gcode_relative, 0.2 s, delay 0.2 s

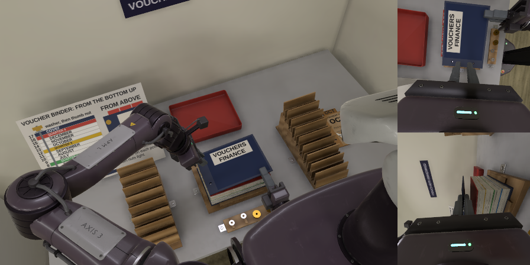R 418 -78 113, 100 0 -1, 0 -6 -100, 3. L 486 101 201, 0 -41 -91, -100 0 0, 16. Base. Camera 6 198 1034, 56 -12 -82, -33 -94 -9

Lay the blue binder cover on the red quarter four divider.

T1 G91 G1 X0.5 Y-0.3 Z-4.4 A0.0 B0.0 C0.0 S0.0
